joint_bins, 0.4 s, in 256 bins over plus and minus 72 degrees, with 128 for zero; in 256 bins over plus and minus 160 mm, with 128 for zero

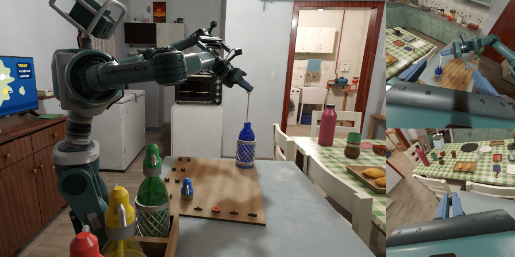R joints 102 56 -92 104 -129 56 58, 627 -254 340, 86 5 -51, 5 -100 0, 9. L joints 104 13 -71 38 -39 80 -59, 596 -9 499, -4 -93 -37, -100 4 0, 110. Torso joints 480. Base. Camera 37 -1167 421, 35 91 -23, 93 -36 2

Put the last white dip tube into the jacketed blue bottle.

113 129 121 130 105 118 145 1 128 128 128 128 128 128 128 255 128 128 128 128
